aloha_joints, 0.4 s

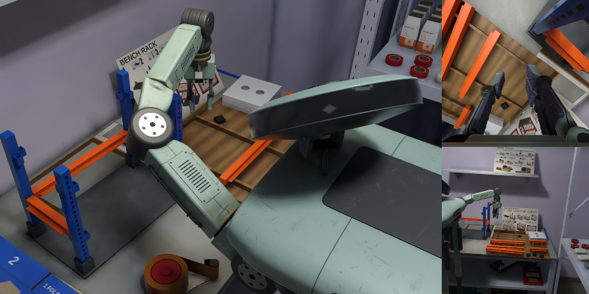R joints -1 115 80 73 65 108 157, 645 -349 261, -5 2 -100, 82 57 -3, 36. Torso joints 617. Base. Camera -40 584 1043, 43 -65 -63, -83 -56 2
[-0.021, 2.015, 1.399, 1.274, 1.137, 1.881, 2.748, 0.30, 0.617, 0.000, 0.000, 0.000]

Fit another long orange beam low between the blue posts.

[0.090, 1.980, 1.392, 1.428, 1.138, 1.835, 2.733, 0.30, 0.617, 0.000, 0.000, 0.000]
